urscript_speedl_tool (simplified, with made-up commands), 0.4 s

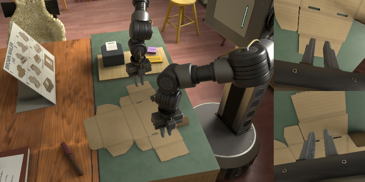R -21 835 943, 1 100 -1, 94 -1 35, 19. L 83 839 640, 0 100 2, 95 -1 31, 19. Base. Camera 1670, -3 69 73, 100 4 0

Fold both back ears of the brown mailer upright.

right: speedl(in_tool([0.055, -0.181, 0.070, 0.00, 0.09, -0.22]), a=5)
right: rq_move(212)
left: speedl(in_tool([-0.057, -0.181, 0.069, 0.02, -0.10, 0.20]), a=5)
left: rq_move(212)
set_base([0.000, 0.000, 0.000])
